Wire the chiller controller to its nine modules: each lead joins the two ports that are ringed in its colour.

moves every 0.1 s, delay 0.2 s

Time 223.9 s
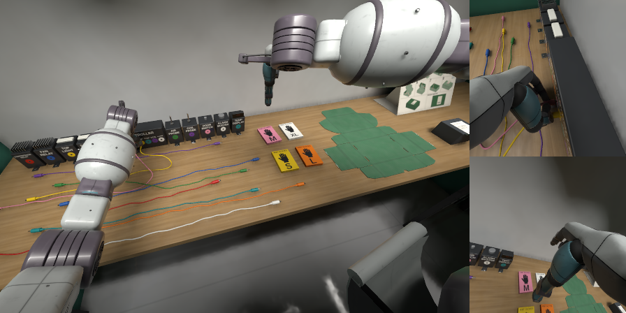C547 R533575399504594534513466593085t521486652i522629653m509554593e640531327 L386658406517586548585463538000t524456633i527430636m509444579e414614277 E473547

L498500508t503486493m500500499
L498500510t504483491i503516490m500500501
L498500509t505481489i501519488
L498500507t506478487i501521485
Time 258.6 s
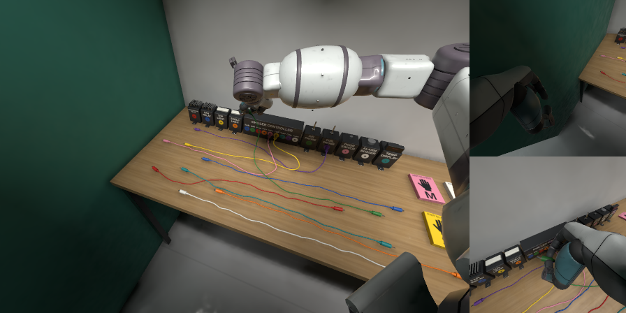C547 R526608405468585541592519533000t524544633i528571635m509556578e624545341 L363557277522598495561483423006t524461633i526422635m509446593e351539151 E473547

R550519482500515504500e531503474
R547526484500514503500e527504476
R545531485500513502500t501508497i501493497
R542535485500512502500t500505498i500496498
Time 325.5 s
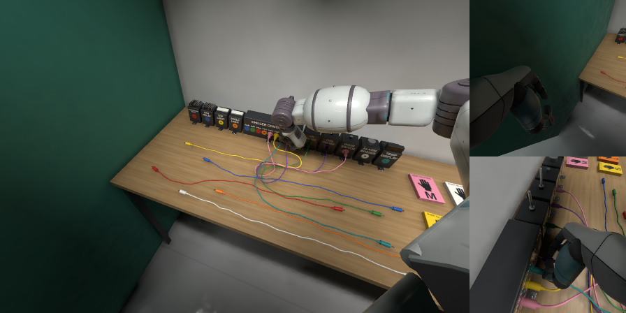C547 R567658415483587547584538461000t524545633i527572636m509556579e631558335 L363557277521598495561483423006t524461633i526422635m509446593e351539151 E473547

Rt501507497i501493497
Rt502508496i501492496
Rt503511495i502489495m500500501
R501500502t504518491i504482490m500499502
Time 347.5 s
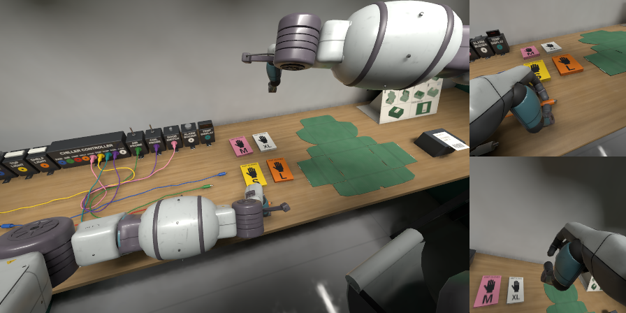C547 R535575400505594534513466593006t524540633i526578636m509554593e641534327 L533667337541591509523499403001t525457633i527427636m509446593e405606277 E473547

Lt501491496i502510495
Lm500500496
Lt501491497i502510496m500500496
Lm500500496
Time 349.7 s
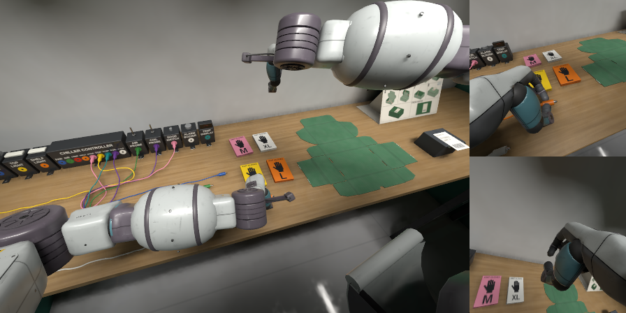C547 R535575400505594534513466593006t524540633i526578636m509554593e641534326 L533654337541591510523500403000t524457633i527429635m509445579e403600280 E473547

L457472505498489497500e470484487
L452469506498488497500e468482485
L452468506498488498500t501494498i501506497e470483484
L453468508498488498500t501493497i501507496e471483484
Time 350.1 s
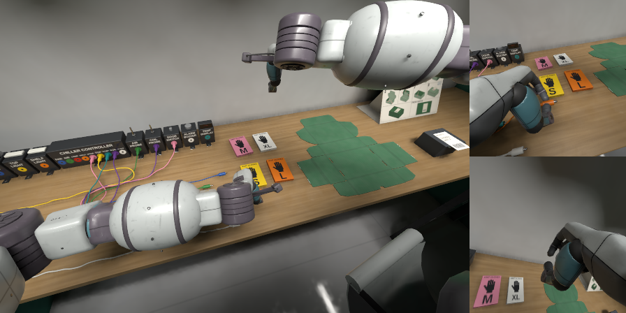C547 R535575400505594534513466593006t524540633i526578636m509554593e641534326 L518644339543589514536497407000t524457633i527429635m509445579e391594274 E473547

L454468510498488498500t502492497i502508496e473481484
L454469510498488498500t502491496i502509495e474481484
L453469510498488498500t501492497i501508496e475480484
L452470509498488498500t501493497i501506496e476481483
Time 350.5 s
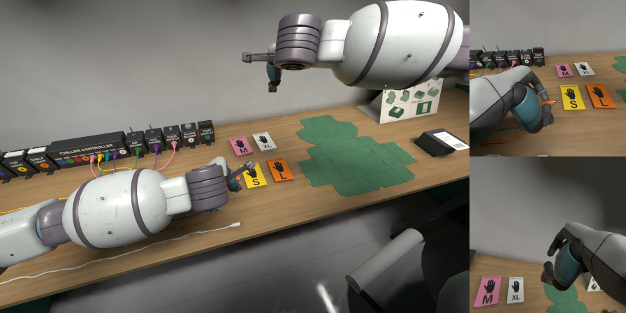C547 R535575400505594534513466593006t524540633i526578636m509554593e641534326 L499631342543588519551493414000t525457633i527429635m509445579e380587267 E473547

L452469510498488497500t501495498i501505497e477481482
L451471509498487497500t501496498i501504498e478482481
L450475507498487498500e478483479
L448477505499488498500e478484476
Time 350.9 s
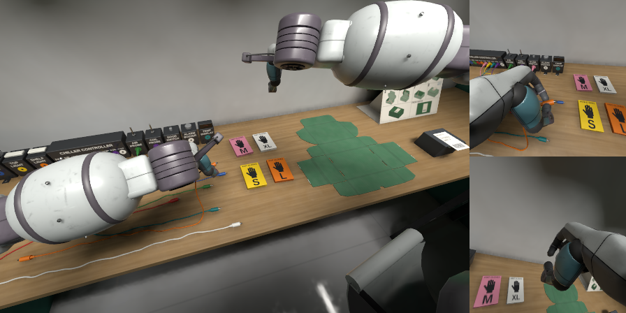C547 R535575400505594534513466593006t524540633i526578636m509554593e641534326 L479618347543587524564489424000t525457633i527429635m509445579e370579259 E473547

L446480504499488498500e479485474
L445484503498487497500e480488472
L444486503499487497500e482489471
L444492503499487498500e483491471
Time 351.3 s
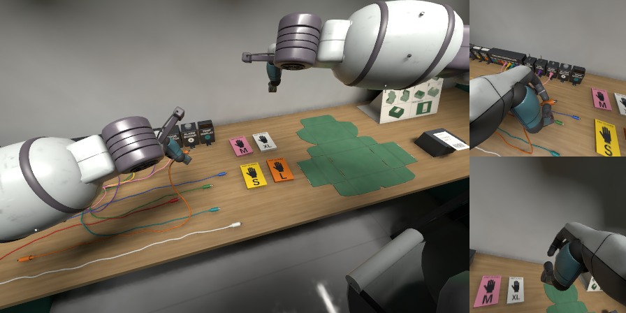C547 R535575399505594534513466593006t524540633i526578636m509554593e641534326 L457609349541586530576485437000t525457633i527429635m509445579e361573248 E473547

L444497503499487498500e484494471
L443500504499487498500e486495471
L443505504499488497500e488498472
L444509506500489498500e490499474
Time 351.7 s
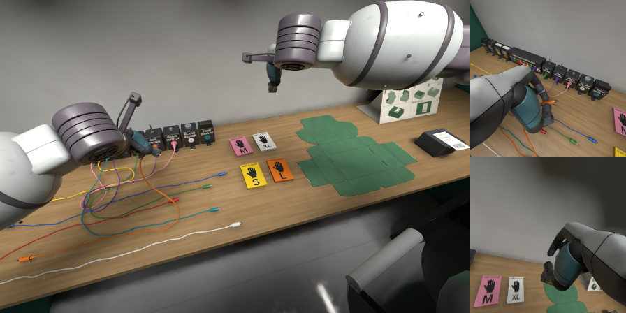C547 R535575399505594534513466593006t524540633i526578636m509554593e641534326 L431607350538585536587480455000t525457633i527429635m509445579e354571236 E473547

L445514506500489498500e492502476
L446516507500489498500e494502478
L447521506500489498500t501495498i500505497e496505480
L449525506501490498500i500505498e497506483
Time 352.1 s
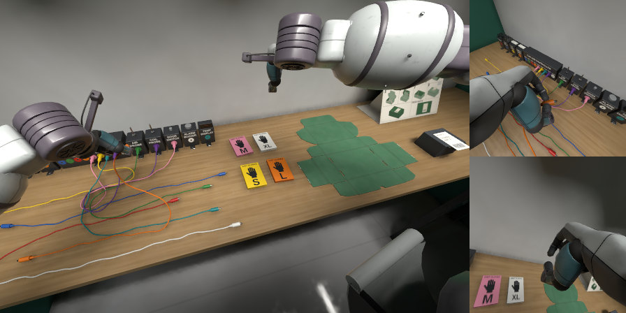C547 R535575400505594534513466593006t524540633i526578636m509554593e641534326 L408611353536584542592476469000t525457633i527429635m509445579e351571226 E473547

L450528506501490498500t501494498i501506497e497507485
L450529506501490499500t501493497i501507497e498508487
L451528506501490499500t502492497i502508496e500508490
L451529506501491499500t502491496i502509495e501508491
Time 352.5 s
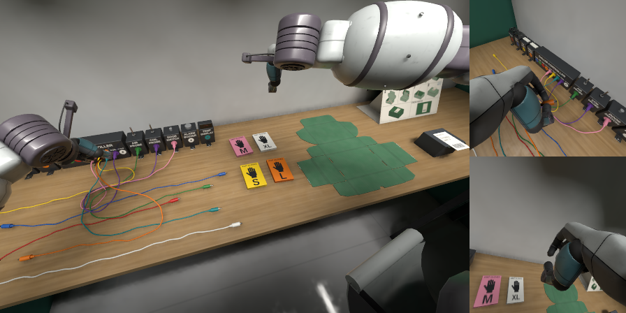C547 R535575399505594534513466593006t524540633i526578636m509554593e641534326 L390620355533582546594474480000t525457633i527429635m509445579e350573220 E473547

L452529506501491498500t502490496e501508494
L452530505501491498500i501509495e501507496
L452530506501491499500t501489495i501510495
L452529507501490499500
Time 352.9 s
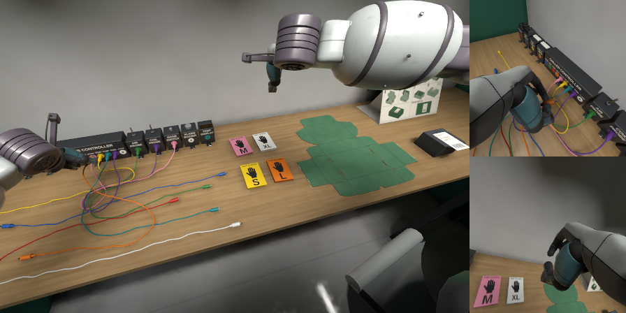C547 R535575400505594534513466593006t524540633i526578636m509554593e641534326 L369632358529581551595471492000t525456633i528429635m509445579e350576217 E473547

L455531508500490498500
L461532512498488497500
L469534518496486496500e513512532
L482534524493484495500e518511545
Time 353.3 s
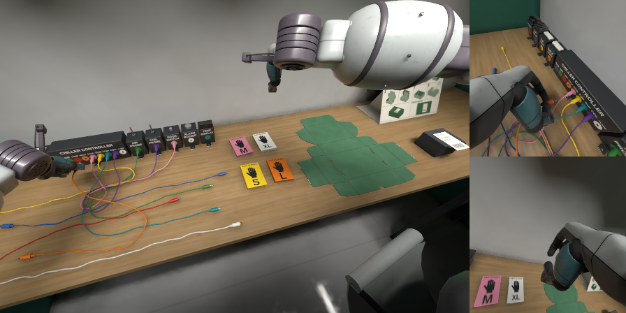C547 R535575400505594534513466593006t524540633i526578636m509554593e641534326 L350645361524580554595468505000t525456633i527429635m509445579e352581220 E473547

L490529528491485495500
L497518525492488496500
L498506520494492498500
L498499513497495500500
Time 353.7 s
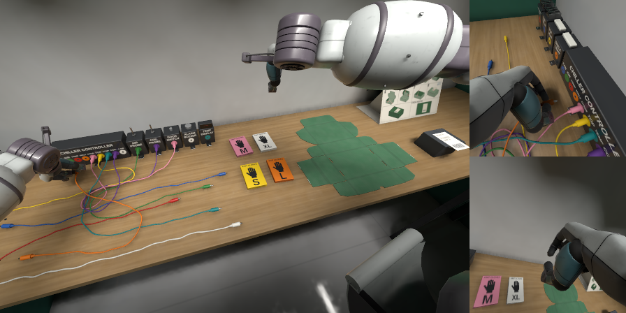C547 R535575399505594534513466593006t524540633i526578636m509554593e641534326 L342658370520584550589462527000t525456633i527429635m509445579e360585238 E473547

L499499507t501493497i501507497
L500500503t501494498i501506498
L500500503t501496498i501505498
L500500502
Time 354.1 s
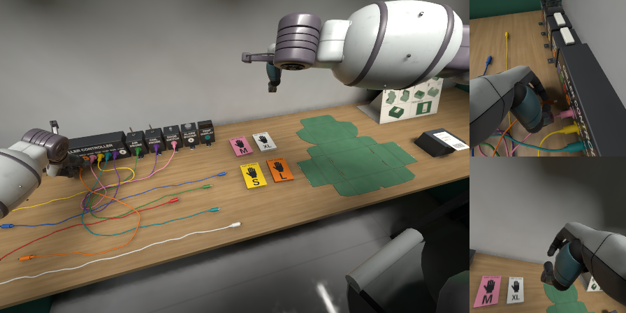C547 R535575400505594534513466593006t524540633i526578636m509554593e641534326 L341659375518586548586463534000t525456633i527429635m509445579e363585244 E473547

hold
Lt501495498
hold
hold
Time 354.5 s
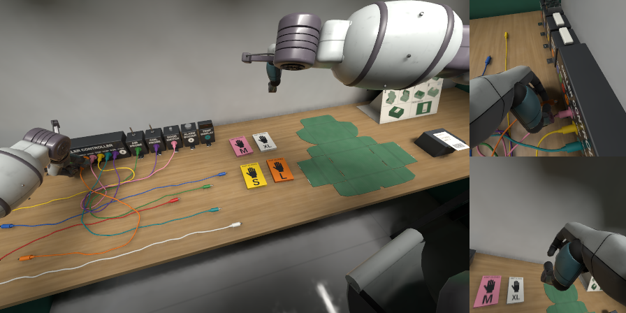C547 R535575400505594534513466593006t524540633i526578636m509554593e641534326 L341659375518586548587463534000t525457633i527429636m509445579e363585245 E473547

L498500507499502500500
L497500513499503500500
L497499514
L498500510
L498499507500500500500
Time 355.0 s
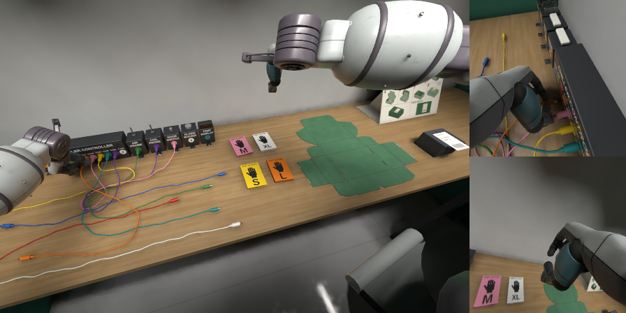C547 R535575400505594534513466593006t524540633i526578636m509554593e641534326 L340659379519586547587463532000t525457633i527429636m509445579e365585249 E473547

L499499506
hold
hold
hold
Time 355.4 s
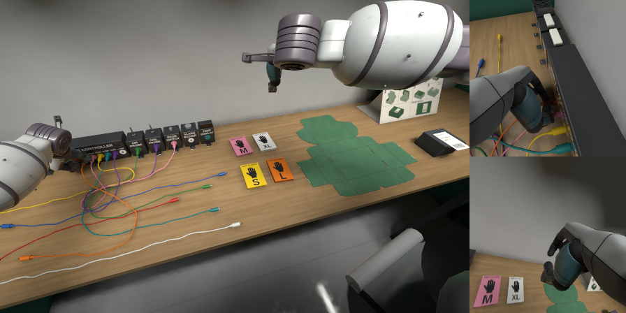C547 R535575400505594534513466593006t524540633i526578636m509554593e641534326 L339658382520586547587463531000t525457633i527429636m509445579e367585251 E473547

L500501501t502492497i502508496m500500501
L499501502t502488495i502512494
L499500503t502487494i502512493
L499500504i502512493
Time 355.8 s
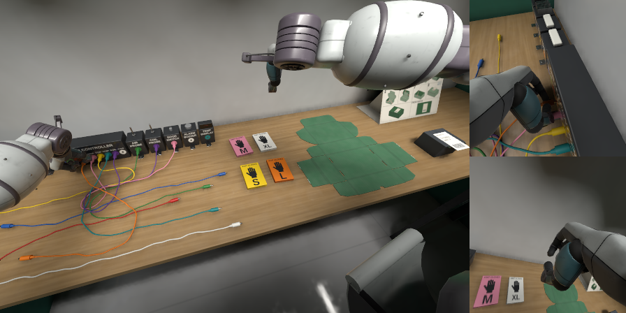C547 R535575400505594534513466593006t524540633i526578636m509554593e641534326 L339658382520586547587463531000t525457633i528429635m509445579e367585252 E473547

Lt503484493i503514492m500500499
Lt504481491i504517490
L500500502t504479489i504519488
Lt504477487i504522486
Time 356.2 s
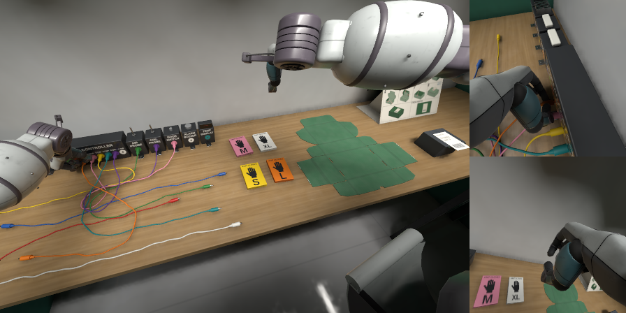C547 R535575400505594534513466593006t524540633i526578636m509554593e641534327 L339658383519586547587463532000t524456633i528430635m509445579e367585252 E473547

L499500502t505473484i506525483
L498500504
L497500507
L498500508
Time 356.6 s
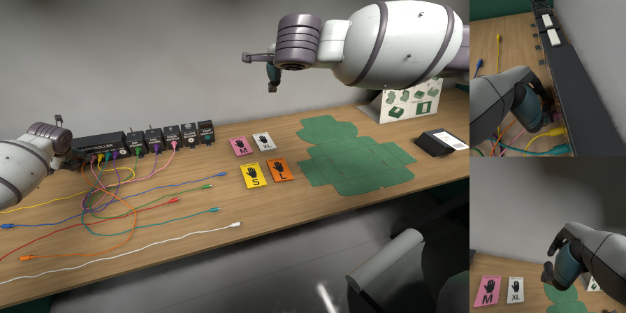C547 R535575400505594534513466593006t524540633i526578636m509554593e641534327 L339658383520586547587463531000t524456633i527430636m509445579e368585253 E473547

L498500508
L497500507
L496499507
L496500507e502495506
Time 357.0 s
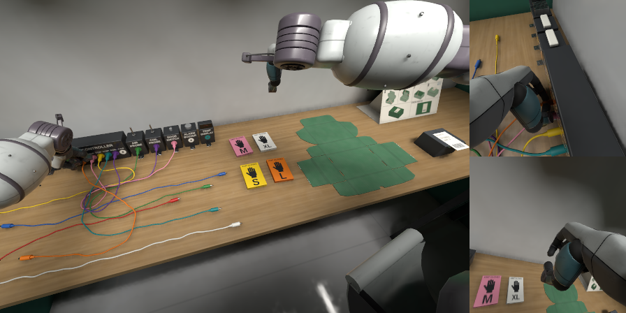C547 R535575400505594534513466593006t524540633i526578636m509554593e641534327 L338658385519586547587463531000t523456633i527430636m509445579e369585255 E473547

hold
hold
hold
L498500503t503486493i503514492
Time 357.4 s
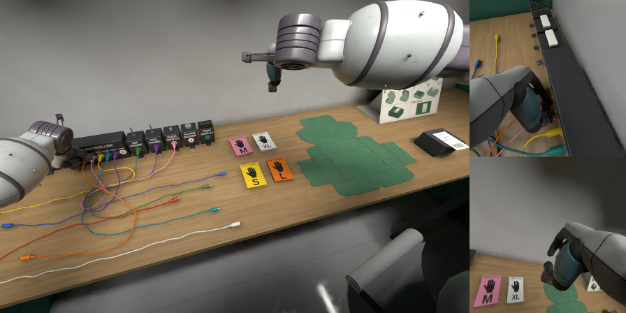C547 R535575400505594534513466593006t524540633i526578636m509554593e641534327 L338658385519586547587463531000t522455633i527430636m509445579e368584255 E473547

L499500500t501500500i500501500
L499500499t500501500i500499500
hold
L499496498t500500499i500499500
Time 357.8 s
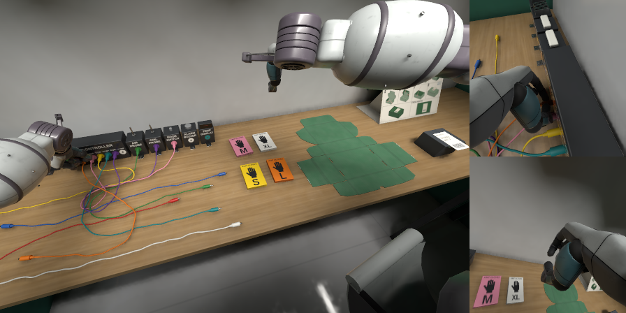C547 R535575399505594534513466593006t524540633i526578636m509554593e641534326 L338658384519586547587463531000t522457633i527429636m509445579e368584254 E473547

L498491495t500500499i500499500
L498482489t500505499i499495499m500500501
L501474483t501504500i499494499m500501507
L509466474500502500500m500502509e478487468
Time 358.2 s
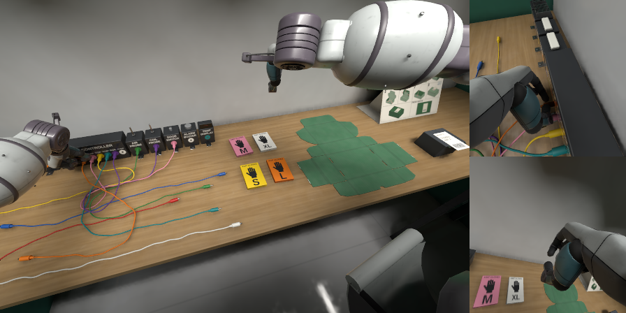C547 R535575399505594534513466593006t524540633i526578636m509554593e641534326 L338655382519586547587463532002t522458632i527427636m509445579e366583251 E473547

L520464468501505500500t502500501i500498500m500502509e475486461
L531471468501510502500m500500507e478489459
L539483472502516503500m500499505e483494462
L542493479502519503500i500501500e487498468
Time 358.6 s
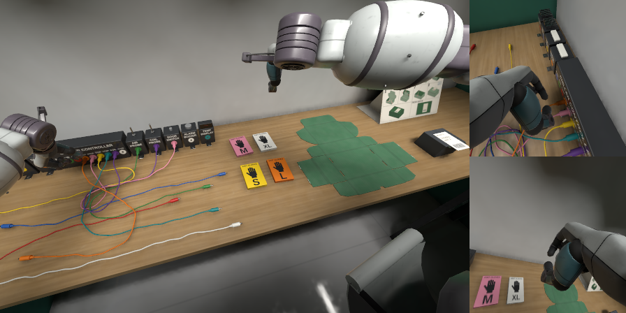C547 R535575400505594534513466593006t524540633i526578636m509554593e641534326 L345641370520586547590465525006t524461633i526422635m509447589e357578237 E473547

L541499483502520503500e490500473
L540501486502521504500m500500501e493501477
L540500487503521504500e494499478
L540500486503520504500
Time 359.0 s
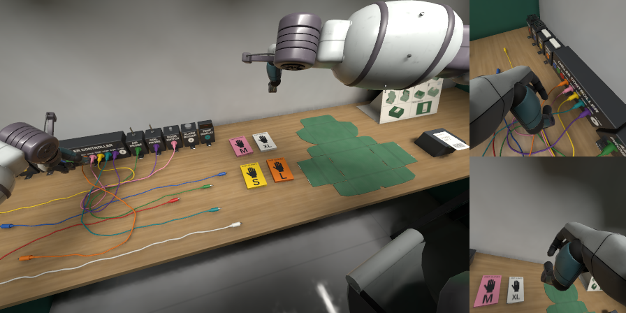C547 R535575399505594534513466593006t524540633i526578636m509554593e641534326 L362639362528586543595470499006t524461633i526423635m509446592e353577225 E473547

L540501485503520503500
L539500486503520504500
L539501486503520504500
L540501486503520504500e496497487
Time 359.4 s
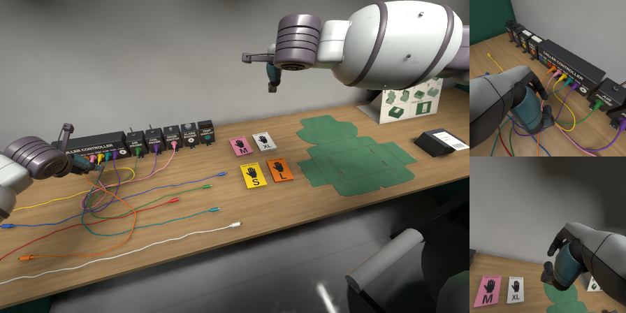C547 R535575400505594534513466593006t524540633i526578636m509554593e641534326 L378639357534586538593477471006t524461633i526423635m509446593e351578218 E473547

L539500487503520503500
L539499487503520504500
L539500487503520504500
L540500487503520504500
